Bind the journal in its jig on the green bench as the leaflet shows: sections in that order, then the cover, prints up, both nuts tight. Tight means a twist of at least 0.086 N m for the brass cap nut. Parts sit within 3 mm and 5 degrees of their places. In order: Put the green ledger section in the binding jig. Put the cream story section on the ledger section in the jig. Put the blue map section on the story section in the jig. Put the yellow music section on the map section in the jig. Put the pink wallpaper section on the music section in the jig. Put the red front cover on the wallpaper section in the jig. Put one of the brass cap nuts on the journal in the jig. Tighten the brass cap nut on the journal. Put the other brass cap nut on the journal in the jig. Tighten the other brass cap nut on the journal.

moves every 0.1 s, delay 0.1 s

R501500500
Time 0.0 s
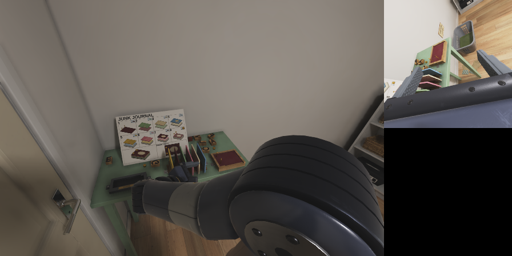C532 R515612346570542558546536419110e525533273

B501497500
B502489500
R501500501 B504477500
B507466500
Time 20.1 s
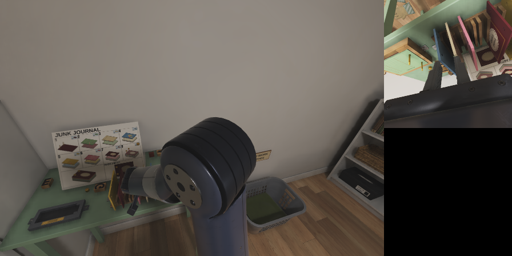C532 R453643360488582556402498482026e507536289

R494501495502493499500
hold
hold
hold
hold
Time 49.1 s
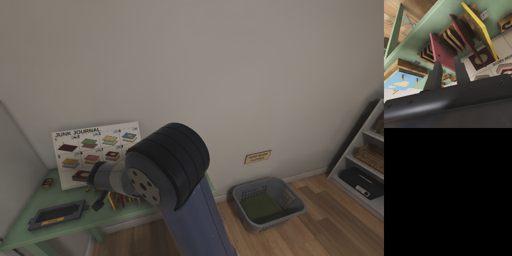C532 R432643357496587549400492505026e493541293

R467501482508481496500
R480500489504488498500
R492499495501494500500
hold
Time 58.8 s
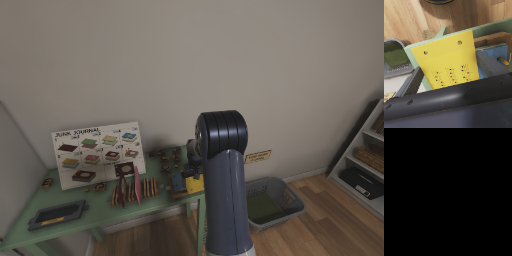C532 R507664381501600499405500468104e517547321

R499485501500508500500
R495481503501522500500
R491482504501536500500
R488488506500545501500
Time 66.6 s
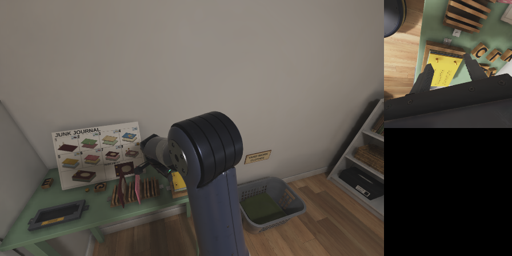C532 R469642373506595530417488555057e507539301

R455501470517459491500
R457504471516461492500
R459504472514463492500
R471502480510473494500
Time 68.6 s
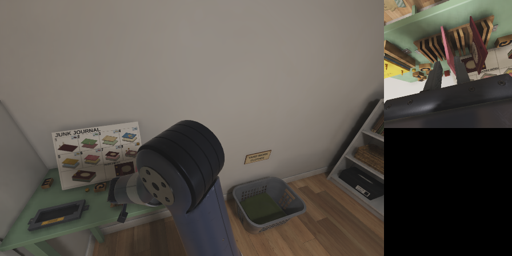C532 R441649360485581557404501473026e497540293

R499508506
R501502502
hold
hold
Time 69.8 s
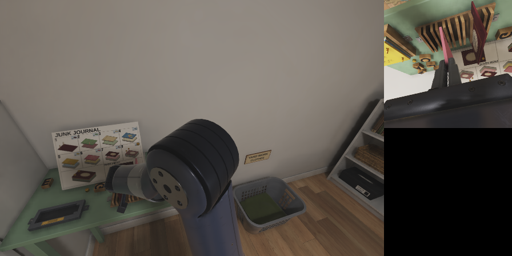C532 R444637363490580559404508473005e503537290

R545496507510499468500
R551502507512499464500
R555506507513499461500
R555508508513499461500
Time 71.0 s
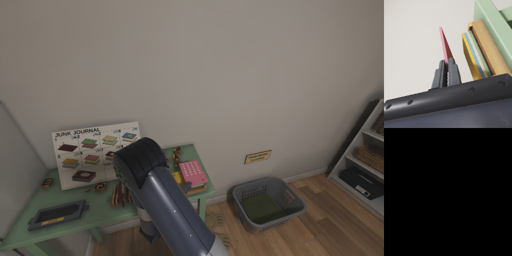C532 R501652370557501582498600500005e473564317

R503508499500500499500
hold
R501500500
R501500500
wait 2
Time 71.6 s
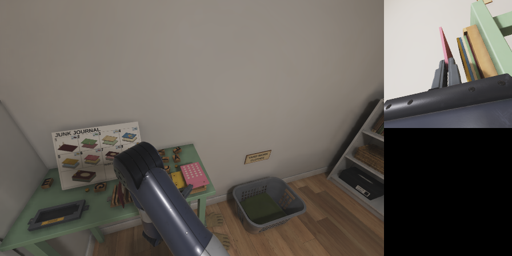C532 R502655370556500583500600500005e470570321

hold
R501500499
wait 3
R501507499
R501514499
R500514500
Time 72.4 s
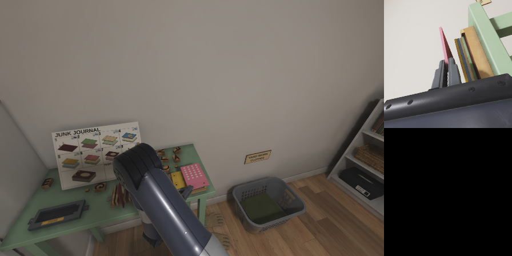C532 R502657370556500583500600500005e469572321

R500511500500500500517
R501506500
hold
hold
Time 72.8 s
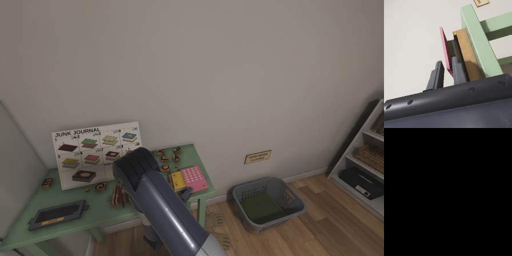C532 R502661370556500583501600500022e466577323

R500500498
R495500490
R490498482499501501540
R489488481495503507540
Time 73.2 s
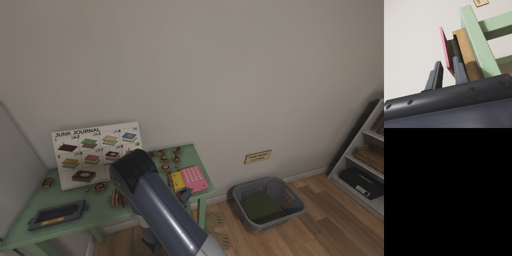C532 R500661366557500582500600499026e464576319

R492479485489505514540
R499476494484509521540
R505477501480511526540
R509481509478512530540
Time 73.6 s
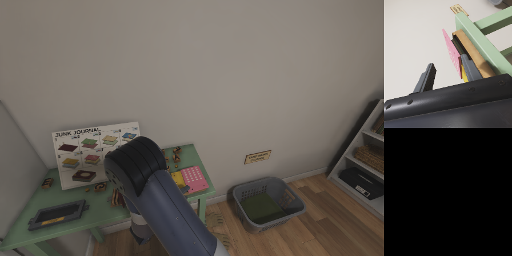C532 R498653363561529574476596483057e474558309

R511487515477512530540
R512494520477512530539
R513499523477512530500
R513505523478511529500
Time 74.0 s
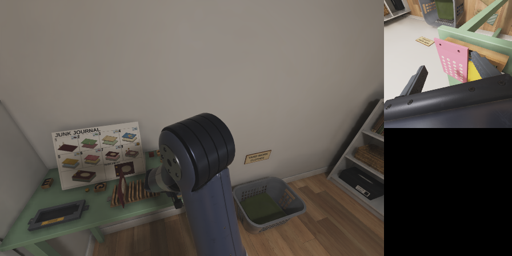C532 R502649369548576544433564463093e504540300

R511508522479511529500
R508512518480510526500
R506514515482509524500
R504512510487507519500
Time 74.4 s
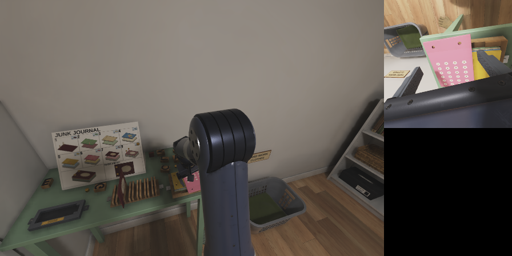C532 R506653378516598511409519464110e514541308

R502507506492505512500
R500503502496502506500
hold
hold
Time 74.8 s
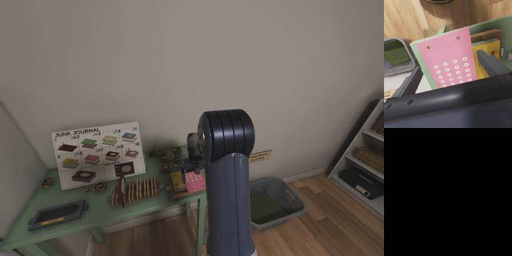C532 R507656381500600499405500468110e518544316

hold
hold
R500500499
hold
R500500499
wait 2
R500507499
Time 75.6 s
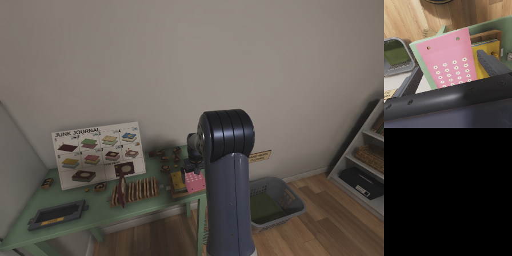C532 R507656381500600500405500468110e518544316

R500514499499500500500
R501515499
R501511500
R500506499
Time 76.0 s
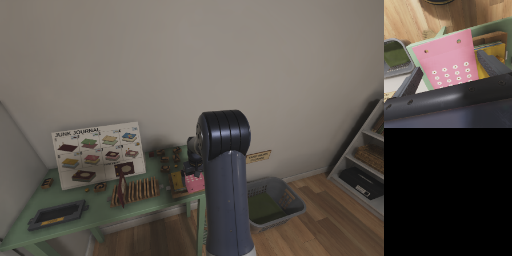C532 R507661381500600499405500468110e518546319

R500502499500500500482
hold
R501500500
hold
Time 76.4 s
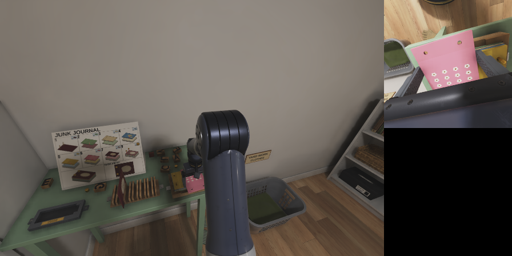C532 R507663381500600499405500468104e517546320

R501499500
R500492500500505499500
R497486501501513500500
R493484503501526500500
R490487505500538500500
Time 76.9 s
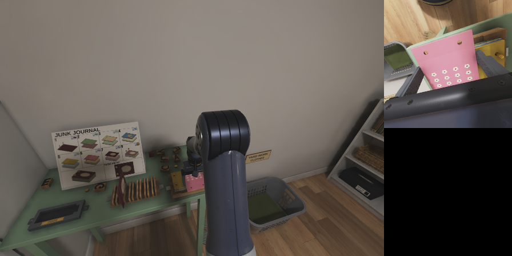C532 R506660381501600499403500477104e517546318

R488491506500545500500
R487496507500547501500
R486499508501548501500
R486500508501548500500
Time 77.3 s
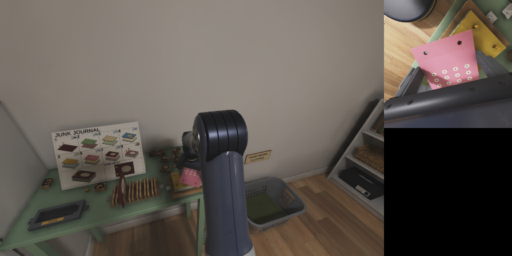C532 R501656384500600499408501540104e515546319

R486499507501546500500
R487500506500543501500
R491500504500532501500
R495500503501520500500
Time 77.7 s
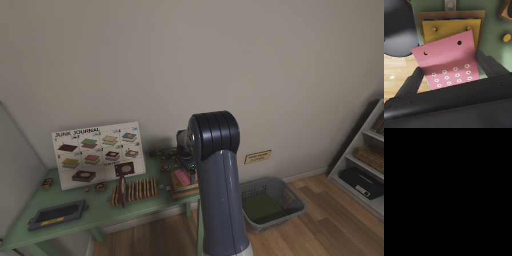C532 R495656387500600499460501592104e512548321

R498499501501509500500
R500499500500503500500
hold
hold
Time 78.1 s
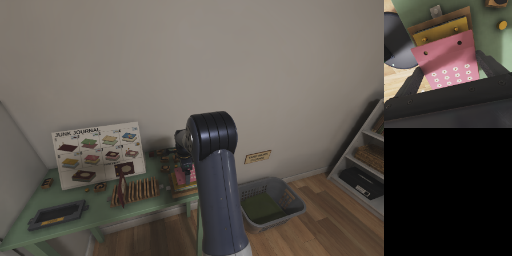C532 R494656388500600500472500596104e512548321

R500499499
R498500499
R496500498
R495500498
R495500498501500500500
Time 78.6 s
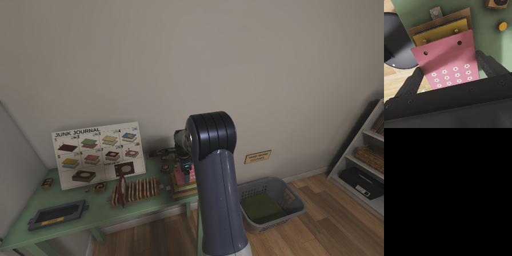C532 R492656388500600500472500596104e511548321

R496501498
R496501498
R495500498500500499500
R495500498
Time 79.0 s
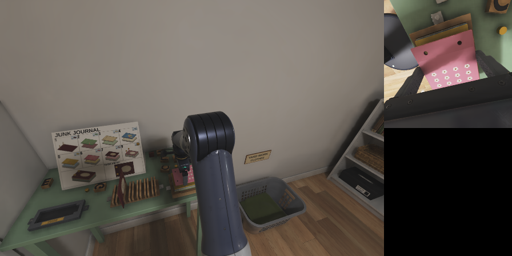C532 R490657387500600501472499596104e510548321

R497502498
R500503499
R500504500
R501505500
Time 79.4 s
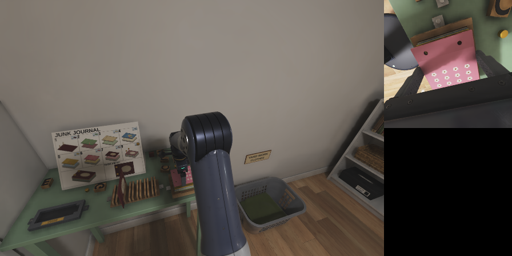C532 R489658387501600501472500596104e509549322

R501505499
R501504499
hold
hold
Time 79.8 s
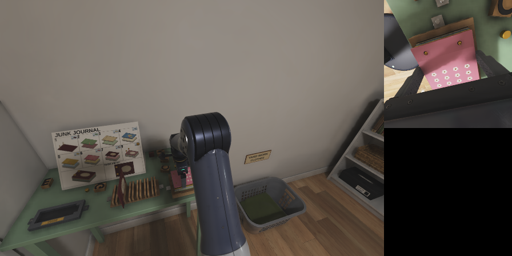C532 R489660387501600501472500596104e509550323

hold
R500503500
R500506500500500500510
R501504499
R501501499
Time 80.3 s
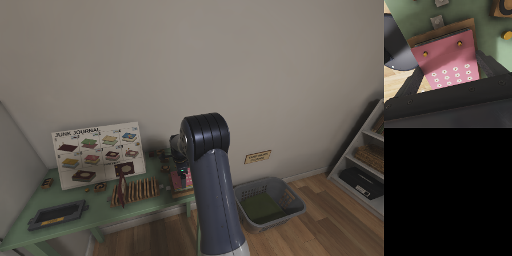C532 R489662387501600500472500596107e509550324

hold
R500498499
R500490499501499500500
R497480497501497500460
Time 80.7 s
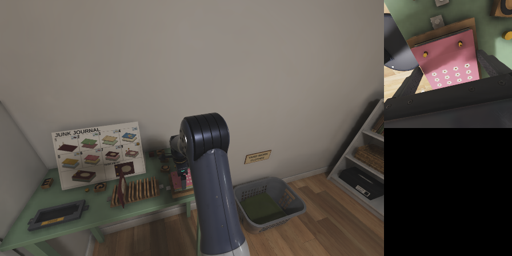C532 R489662387501600501472500596110e509550324

R488470492503491498460
R478464486507484496460
R467466479510477495460
R459473475511471494460
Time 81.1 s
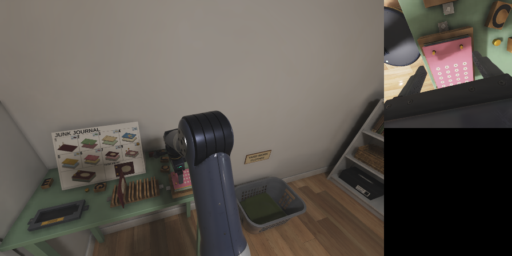C532 R483651384504600507460495591089e508545315

R453482473512468492460
R452490473513467492460
R451496472514466493464
R449500470514465493500
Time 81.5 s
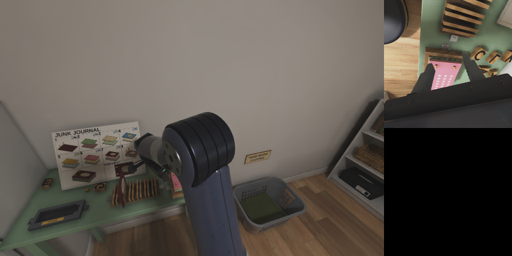C532 R464642373507596527422488561053e504540301

R447502469514464492500
R447503470514464492500
R450503472513467493500
R454502474512470494500
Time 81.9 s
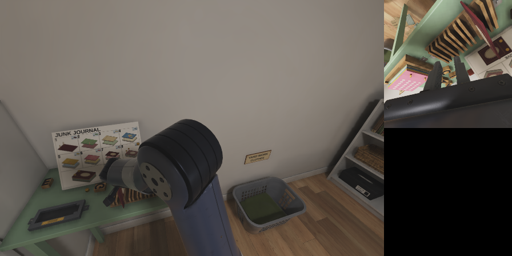C532 R438643359495586551400493503026e495540292

R467501481508478495500
R481501488505487497500
R492500495502494499500
hold
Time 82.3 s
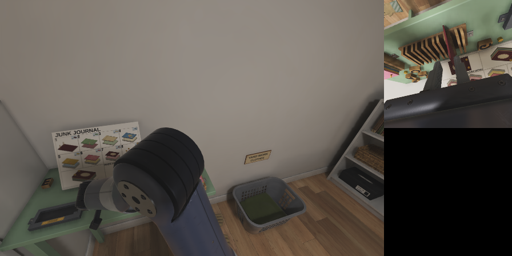C532 R425644351486581557403501475026e492541290

hold
hold
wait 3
R502499501
hold
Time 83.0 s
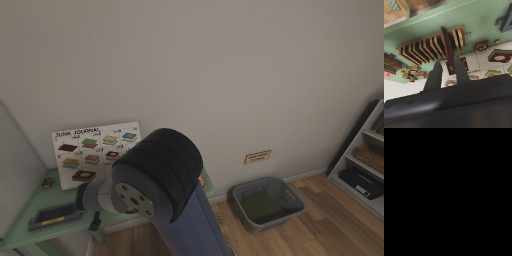C532 R425644351485581557404501473026e492541290

hold
hold
R500509506
R498517513
R498518514
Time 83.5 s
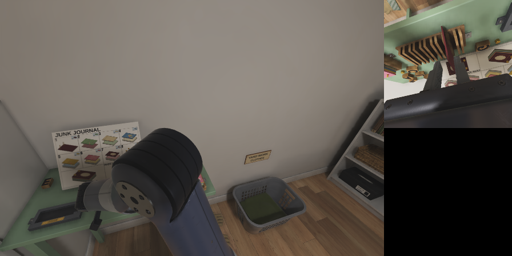C532 R425645352485581557404501473026e490542291

R498514511501499500474
R499508506
R500502502500500501500
hold
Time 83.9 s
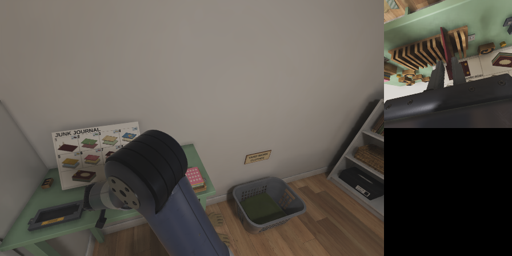C532 R424652357485580557404501472012e486545294

R502499500
hold
R502497500
R502487500
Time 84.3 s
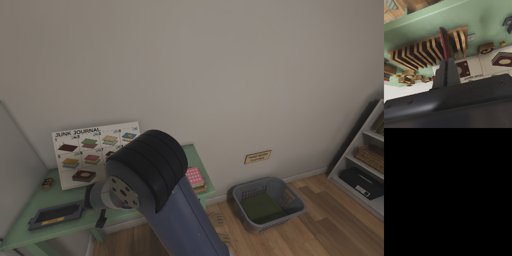C532 R424652357484581557404500473003e486545295

R502475500500500499500
R507464501501500496500
R516461502503500492500
R535472505507500481500
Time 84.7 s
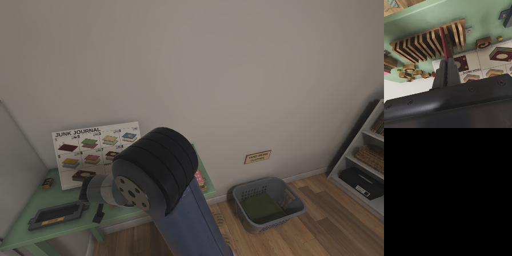C532 R425642357486581557404503473003e491542292

R553487509510499470500
R564498511512499464500
R569502512513499461500
R569505512513499461500
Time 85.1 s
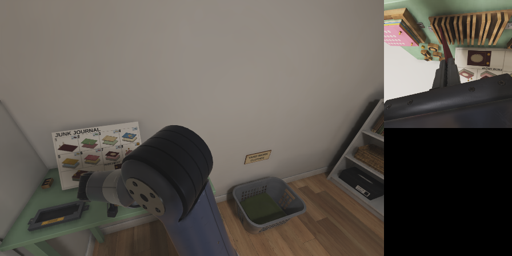C532 R445635361515573567413542474003e495540290

R568507512512500463500
R568510511512500464500
R566513510512499464500
R562516510511499467500
